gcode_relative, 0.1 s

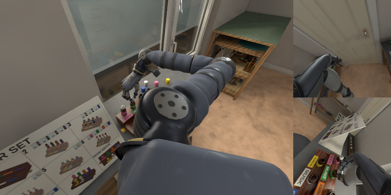R 247 -518 137, 0 0 -100, 65 76 0, 11, tips 15 34 124, 24 58 125, 6 60 125, -10 43 55, -22 42 51. L 440 320 475, 0 0 -100, -100 0 0, 96, tips 15 12 123, 21 -106 124, 4 -106 125, -13 -107 122, -28 -104 102. Base. Head -77 46. Camera 68 -78 624, 16 -68 -72, -97 -22 0

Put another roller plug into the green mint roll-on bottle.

T1 G91 G1 X0.1 Y0.2 Z-5.0 A0.0 B0.0 C0.0 S0.3
